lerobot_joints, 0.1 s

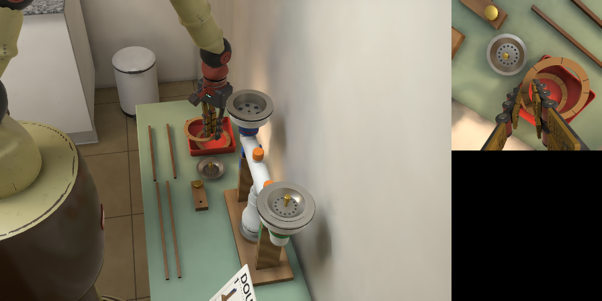R joints -31 33 40 80 -1 28 -8, 523 296 93, -1 -1 -100, -63 77 0, 17. Torso joints 419. Camera 351 -675 1011, 15 69 -71, 98 -19 2
{"j1.pos": -31.1, "j2.pos": 33.0, "j3.pos": 39.9, "j4.pos": 80.0, "j5.pos": -0.7, "j6.pos": 27.6, "j7.pos": -7.6, "grip.pos": 13, "t1.pos": 419.3}

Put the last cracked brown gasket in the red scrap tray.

{"j1.pos": -32.5, "j2.pos": 36.7, "j3.pos": 38.0, "j4.pos": 75.6, "j5.pos": -0.5, "j6.pos": 29.7, "j7.pos": -9.3, "grip.pos": 0, "t1.pos": 419.3}
